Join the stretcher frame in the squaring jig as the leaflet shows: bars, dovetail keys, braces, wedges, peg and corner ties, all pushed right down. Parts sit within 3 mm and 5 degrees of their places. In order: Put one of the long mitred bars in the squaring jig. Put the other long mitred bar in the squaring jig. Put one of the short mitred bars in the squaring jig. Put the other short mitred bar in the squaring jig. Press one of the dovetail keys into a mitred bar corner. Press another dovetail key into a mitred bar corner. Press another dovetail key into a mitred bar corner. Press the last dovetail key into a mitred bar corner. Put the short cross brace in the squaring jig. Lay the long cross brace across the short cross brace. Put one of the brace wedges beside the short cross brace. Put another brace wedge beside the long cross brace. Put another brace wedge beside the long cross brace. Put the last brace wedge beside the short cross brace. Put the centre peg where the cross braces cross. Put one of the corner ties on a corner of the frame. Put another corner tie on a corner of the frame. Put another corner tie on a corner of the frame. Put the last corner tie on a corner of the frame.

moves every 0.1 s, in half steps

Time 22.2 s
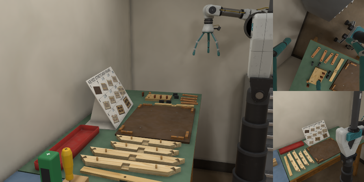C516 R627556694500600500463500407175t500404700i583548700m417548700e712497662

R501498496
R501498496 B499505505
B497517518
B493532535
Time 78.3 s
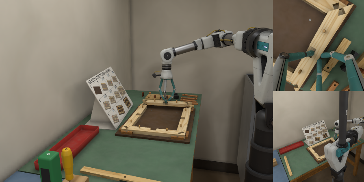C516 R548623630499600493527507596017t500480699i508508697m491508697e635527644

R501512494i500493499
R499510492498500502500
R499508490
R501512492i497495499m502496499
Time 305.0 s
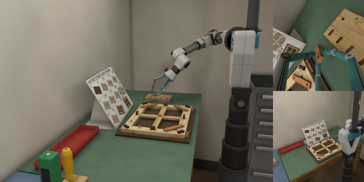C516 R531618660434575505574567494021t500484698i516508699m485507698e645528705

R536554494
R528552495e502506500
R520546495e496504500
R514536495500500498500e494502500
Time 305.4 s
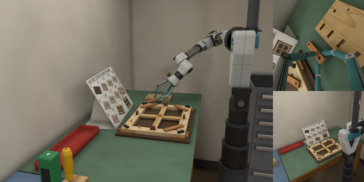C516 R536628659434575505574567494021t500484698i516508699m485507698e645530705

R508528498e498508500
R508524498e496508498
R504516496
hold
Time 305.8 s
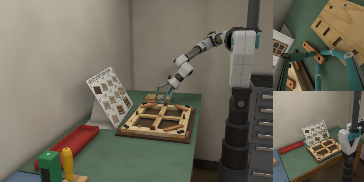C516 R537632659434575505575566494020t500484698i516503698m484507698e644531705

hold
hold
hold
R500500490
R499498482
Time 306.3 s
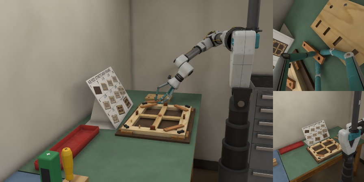C516 R537632659435575505575566495021t500484698i516503698m484507698e643531705

R499500476
R501502474
R501500482500500500500t500498500i498503500m502501500
Rt500495501i501503501m498503501
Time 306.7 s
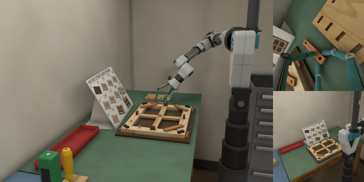C516 R537632656435575505575566494023t500483698i516508699m484508699e641532705

Rt500493501i504504501m496504501
R500494496
R500480496500498500500t500492501i509506501m491506501
R500468498500494498500t500494500i509507500m491506500
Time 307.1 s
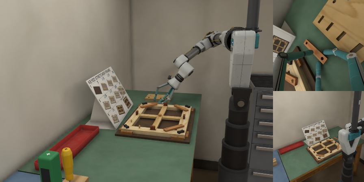C516 R537632655435576505575565494035t500476699i521511700m480511699e641532705

R496462502502478490500i506504500m495504500
R492466504501460480500i500501500m500501500
R484474509503446474500i498499500m501499500
R476476509503438474500m501499500
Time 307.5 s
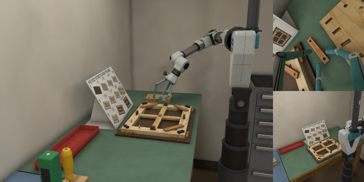C516 R536627656445583492582556513045t500472699i525515700m475515699e644528705

R474480507505436474500
R476482505507434474500
R478484501511434475500e442486497
R480484499513434475500
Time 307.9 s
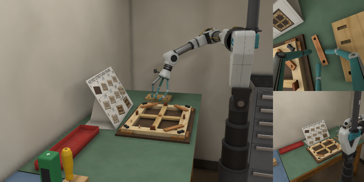C516 R534625657461590480580544542045t500472699i525515700m475514699e637526705

R480484499517434477500
R480486499519434479500
R480486497521434481500
R482488497523436483500
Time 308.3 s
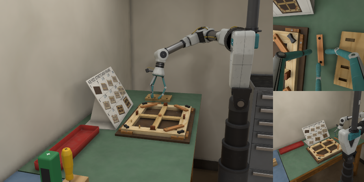C516 R531623657481596478562529573045t500472699i525515700m475514699e623523702

R482488497525436485500
R484488497527436487500
R484486495529436489500e424474470
R486488495530438491500e433474471
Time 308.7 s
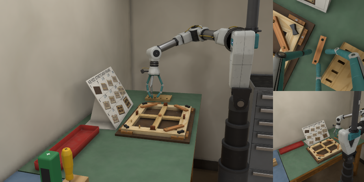C516 R529622658497600491527510596045t500472699i525515700m475514699e610520698

R488498497524452495500e449482476
R494508498516466497500e469496485
R498508498508482500500e486498493
R502504498504492500500e496502498
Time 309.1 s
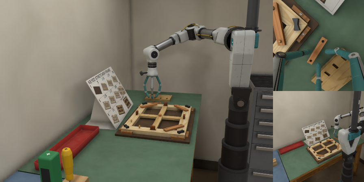C516 R528623658500600500508500600045t500472699i525515700m475514699e602518695

hold
hold
hold
hold
R502510498
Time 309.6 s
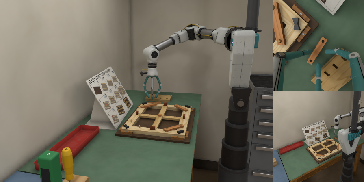C516 R528623658500600500508500600045t500472699i525515700m475514699e602518695

R504522496500502500500
R506536496500504500500
R506540496
R506540498500504500500
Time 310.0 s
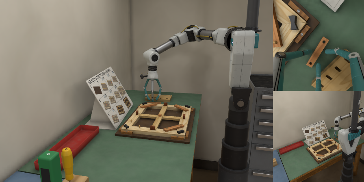C516 R528629658500600500510500600045t500472699i525515700m475514699e601520694

R504534498
R502524498
R502516496
hold
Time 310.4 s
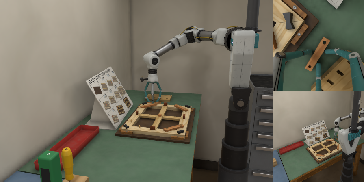C516 R528633658500600500510500599045t500472699i525515700m475514699e600522694

hold
Ri500499500
Rt500502500i498498500m502499500
Rt500504500i496497500m504498500
Rt500504500
Rt500504500i496498500m504498500
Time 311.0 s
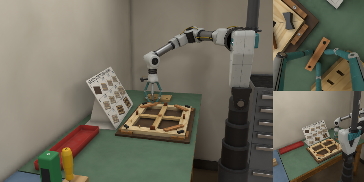C516 R528634658500600500510500599038t500475699i522513699m478513699e600522694

Rt500503500i497498500m504498500
Rt500503499i495497499m505497499
Rt500508498i490494497m510494497
Rt500508498i490494497m510494497
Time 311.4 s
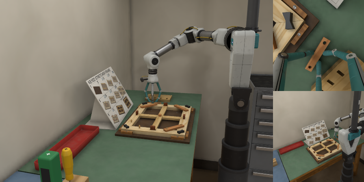C516 R528634658500600500510500599028t500479699i517511698m483511698e600523694

Rt500508498m507495498
Rt500508498i498495499m502495499
Ri500494500m499494500
R502496498i501494500
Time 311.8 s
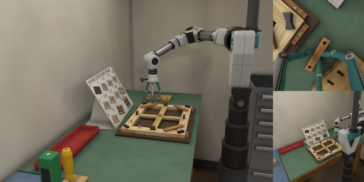C516 R528634658500600500510500599022t500479699i512510698m487510698e600523694

R502494498m499494500
R502488498
R500482498
R500472498i501493499m499494499
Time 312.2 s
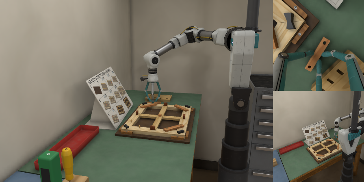C516 R529633658500600500510500599023t500479699i513509698m487509698e601522694

R500462498
R502446496
R502436498i502493500m498493500e512470503
R502438498e512470503
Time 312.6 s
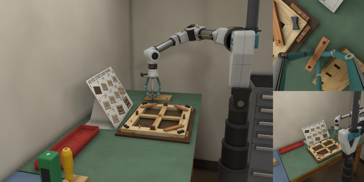C516 R529625658500600500510500599023t500478699i513509698m487509698e602519695

R502450498e508478502
R502468496e506490502
Re504498502
hold
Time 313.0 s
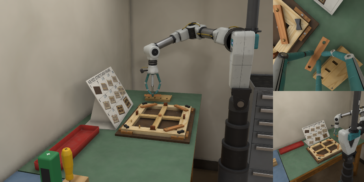C516 R528619658500600500510500599023t500478699i513508698m487508698e603515695

hold
hold
R497498482500504500500
R492498462500510500500
R484498429500518500500
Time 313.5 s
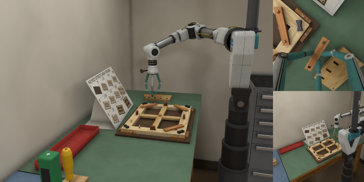C516 R528619656500600500512500599023t500478699i513508698m487508698e602516694

R477498403500524500500
R472498381500530500500
R468498369500532500500
R467496363500534502500e415496438
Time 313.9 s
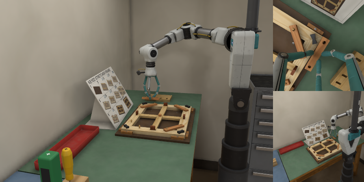C516 R523619638500600500528500596023t500478699i513508698m487508698e590515688

R467498361500536502500e412494428
R467498359498536502500
R467498361498536500500
R467496361498536500500
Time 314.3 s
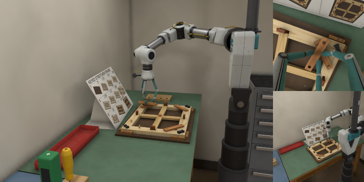C516 R517619615500600499547501588023t500478699i513508698m487508698e575514675

R467498363498536502500
R467498361498536502500
R467498361498534502500e433502397
R467498361500534502500e437502391
